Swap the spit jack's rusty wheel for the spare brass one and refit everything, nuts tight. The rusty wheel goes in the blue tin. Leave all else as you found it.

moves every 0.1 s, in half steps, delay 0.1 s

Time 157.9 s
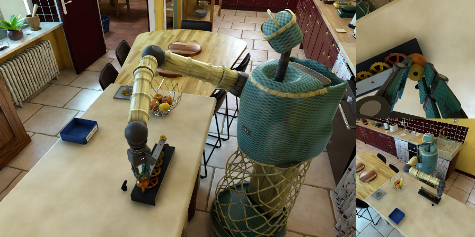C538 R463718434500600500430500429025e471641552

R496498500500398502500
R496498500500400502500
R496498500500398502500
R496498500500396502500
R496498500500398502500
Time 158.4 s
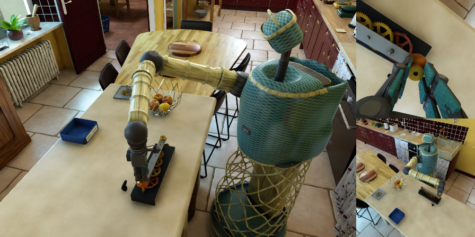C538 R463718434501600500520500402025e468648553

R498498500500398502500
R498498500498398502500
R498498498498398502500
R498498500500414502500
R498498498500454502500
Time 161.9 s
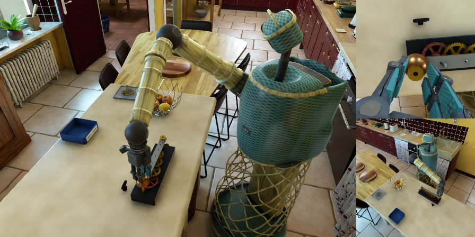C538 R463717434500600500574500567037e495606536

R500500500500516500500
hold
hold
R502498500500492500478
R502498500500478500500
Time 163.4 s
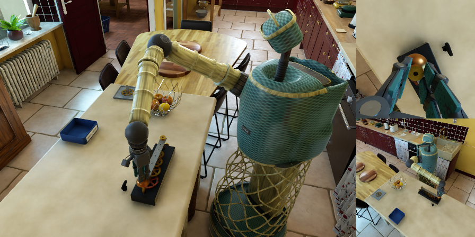C538 R463717434500600500431500572025e478626548

R500500500500392500500
R500500500500394500500
R500500500500396500500
R498500500500396500500
R498500500500396500500
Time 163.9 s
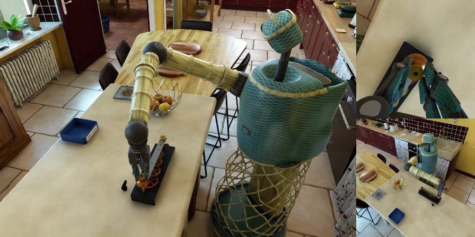C538 R463717434500600500402500480025e473636551

R498500500500398500500
R498500500500398500500
R498500500500398502500
R498500500500398502500
R498500500500398502500
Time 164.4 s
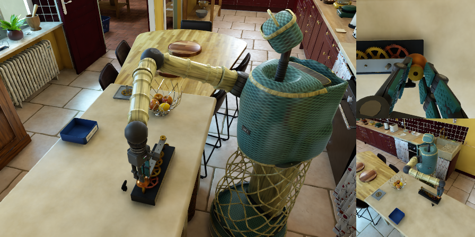C538 R463717434500600500462500407025e469644553

R498500500500398502500
R498500500500398502500
R500500500500398502500
R500500500500398502500
R500500500500398500500
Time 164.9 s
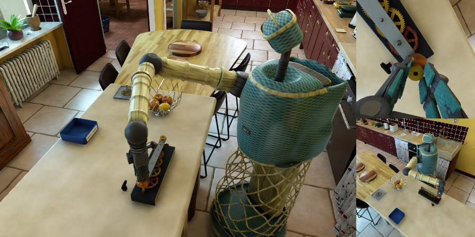C538 R463717434500600500556500417025e467651554

R498500502500398500500
R498500502500414502500
R498500502500454502500
hold
hold
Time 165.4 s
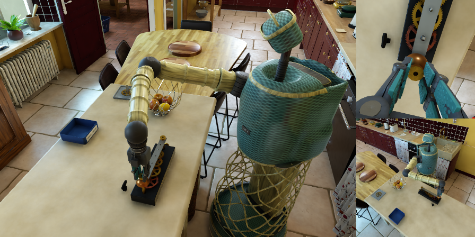C538 R463717434500600500596500472025e466654554

R500500500500544500512
R500500500500588500500
R500500500500604500500
R502500500500606500500
R502500500500604498500
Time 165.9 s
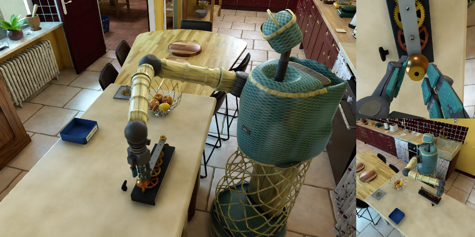C538 R463717434500600499561500421037e467649554

R502498498500604498500
R502500500500602500500
R502498500500602500500
R502498500500604498500
R500500500500604498500
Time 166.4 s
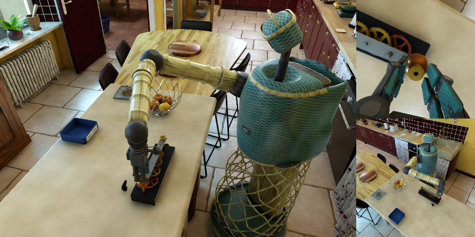C538 R463717434500600500467500405037e470642553

R500500498500602500500e510478495
R500500500500602500500
R500498500500604500500
R500498500500604500500
R502498500500602500500
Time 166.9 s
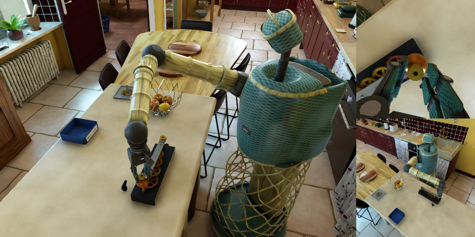C538 R463717434500600500403500476037e473634551

R502500500500602498500
R500500500500604498500
R500500500500606500500
R502498500500608500500
R502498500500608500500
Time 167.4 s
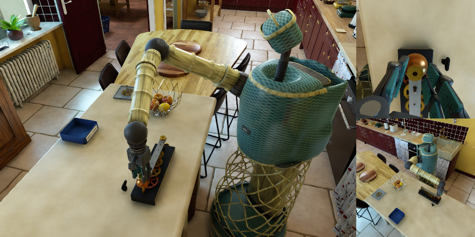C538 R463717434501600500427500569037e479625548

R500498500500608500500
R500500498500608500500
R500500498500608500500
R500498500500608500500e540452472
R500498502500606500500
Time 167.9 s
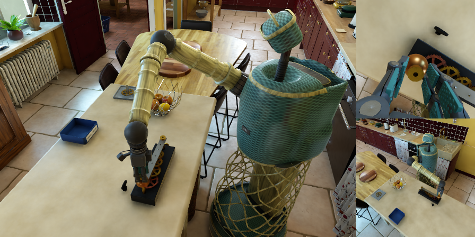C538 R463717434500600500523500597037e488613542

R502500500500608500500
R502500500500594500500
R500498498500552500500
R500500500500516500500
hold
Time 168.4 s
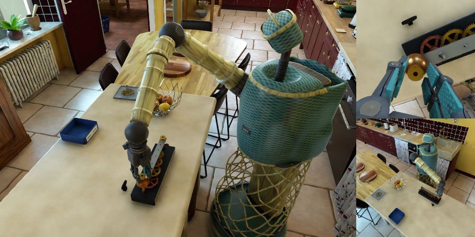C538 R463717433500600500583500555037e495606536

hold
R502498498500492500478
R502498498500478500500
R500500500500444500500
R500500502500410500500
